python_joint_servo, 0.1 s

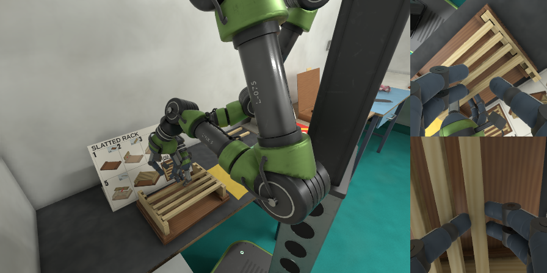R joints -40 14 64 32 -101 51, 364 98 109, 2 4 -100, 98 -22 1, 11, tips 0 -15 145, 12 13 146, -12 13 146. L joints -13 -33 135 -27 -73 -136, 308 219 270, -1 0 -100, 87 50 -1, 22, tips 0 20 145, 12 -19 146, -12 -19 146. Torso joints 833. Base. Camera -137 575 734, 53 -68 -51, -80 -61 -2
right.servo_j([-0.700, 0.247, 1.113, 0.567, -1.763, 0.895])
right.gripper.move(0.011)
right.move_thumb(0.000, -0.015, 0.145)
right.move_index(0.012, 0.013, 0.146)
right.move_middle(-0.012, 0.013, 0.146)
left.servo_j([-0.223, -0.572, 2.354, -0.471, -1.269, -2.379])
left.gripper.move(0.022)
left.move_thumb(0.000, 0.020, 0.145)
left.move_index(0.012, -0.019, 0.146)
left.move_middle(-0.012, -0.019, 0.146)
torso.move(0.833)
base.move(0.000, 0.000, 0.000)

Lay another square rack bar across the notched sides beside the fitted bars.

right.servo_j([-0.699, 0.257, 1.083, 0.555, -1.759, 0.895])
right.gripper.move(0.000)
right.move_thumb(0.000, -0.004, 0.141)
right.move_index(0.012, 0.003, 0.142)
right.move_middle(-0.012, 0.004, 0.143)
left.gripper.move(0.021)
left.move_index(0.012, -0.018, 0.146)
left.move_middle(-0.012, -0.018, 0.146)
